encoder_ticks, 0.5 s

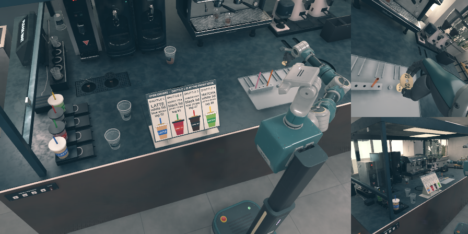R joints 68 64 -60 70 56 -64 37, 641 -513 238, 2 0 -100, 86 -50 2, 42, tips 15 17 124, 24 75 125, 7 74 126, -10 41 61, -21 40 56. Torso joints 854. Base. Camera -442 729 1438, 59 -24 -77, -38 -92 0
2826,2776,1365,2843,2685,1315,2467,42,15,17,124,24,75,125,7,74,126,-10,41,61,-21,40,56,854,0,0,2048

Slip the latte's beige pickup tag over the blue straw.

2873,2808,1397,3020,2692,1183,2517,27,16,23,124,24,72,125,7,72,125,-10,41,61,-21,39,56,854,0,0,2048
